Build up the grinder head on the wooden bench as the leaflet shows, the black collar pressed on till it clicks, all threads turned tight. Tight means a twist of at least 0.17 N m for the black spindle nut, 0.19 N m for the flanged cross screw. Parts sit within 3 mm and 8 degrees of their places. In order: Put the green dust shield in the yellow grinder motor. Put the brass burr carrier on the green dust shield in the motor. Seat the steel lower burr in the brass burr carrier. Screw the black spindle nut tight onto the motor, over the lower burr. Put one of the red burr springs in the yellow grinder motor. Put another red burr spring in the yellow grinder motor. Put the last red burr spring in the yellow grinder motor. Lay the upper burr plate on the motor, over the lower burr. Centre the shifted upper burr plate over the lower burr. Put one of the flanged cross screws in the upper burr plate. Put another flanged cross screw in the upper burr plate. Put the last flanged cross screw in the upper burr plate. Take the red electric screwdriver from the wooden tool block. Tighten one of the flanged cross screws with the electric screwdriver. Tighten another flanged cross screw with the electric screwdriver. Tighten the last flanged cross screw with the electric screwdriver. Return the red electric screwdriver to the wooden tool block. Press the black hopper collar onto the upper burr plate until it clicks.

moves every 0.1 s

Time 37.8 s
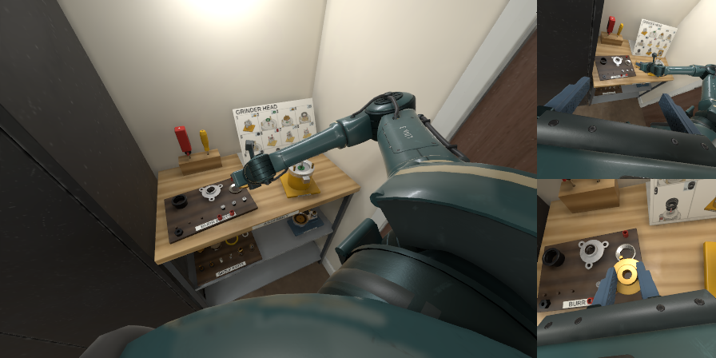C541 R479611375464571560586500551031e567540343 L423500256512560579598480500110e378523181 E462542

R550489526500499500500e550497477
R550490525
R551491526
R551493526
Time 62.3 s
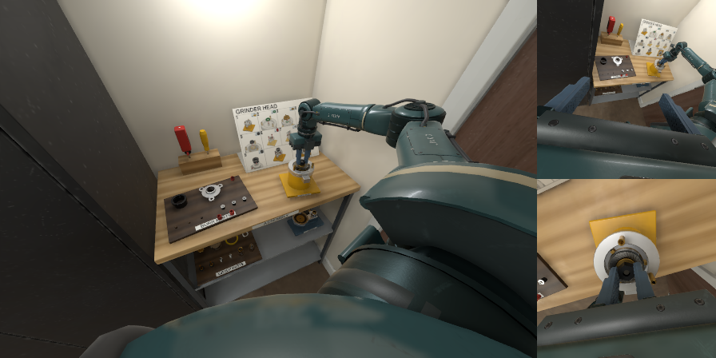C541 R535614401500600500598500520023e576544340 L423499256512561579598480500110e378523182 E462542

R499500500500553500500
R499500500500554500500
R499500500500554500500
R499500500500553500500
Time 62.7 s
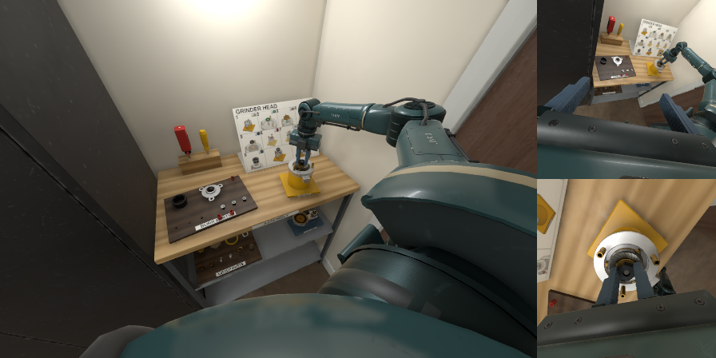C541 R535614401500600500584500446023e576544340 L423499256512561579598480500110e378523182 E462542

R499500500500553500500
R499500500500554500500e499497501
R499500500500554500500
R499500500500553500500
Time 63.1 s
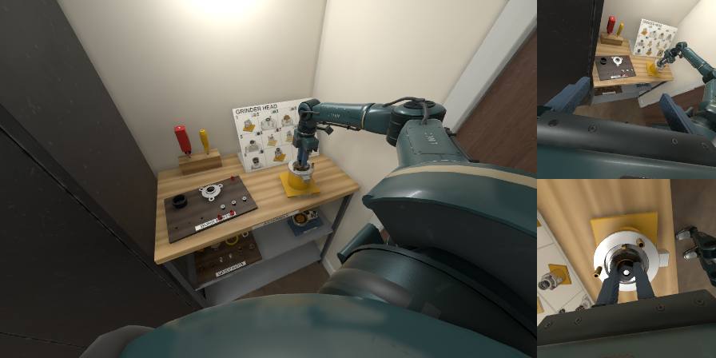C541 R535614401500600500524500403023e575543340 L423499256512561579598480500110e378523182 E462542

R499500500500553500500
R499500500500553500500
R499500500500550500500
R499500500500533500500
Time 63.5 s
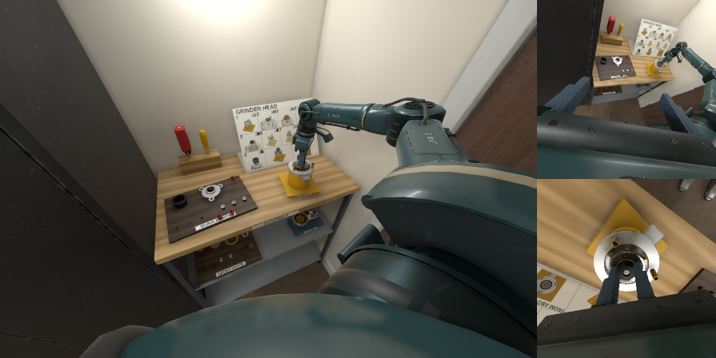C541 R535614401500600500452500412023e575544340 L423499256512561579598480500110e378523182 E462542

R499500500500513500511
hold
hold
hold
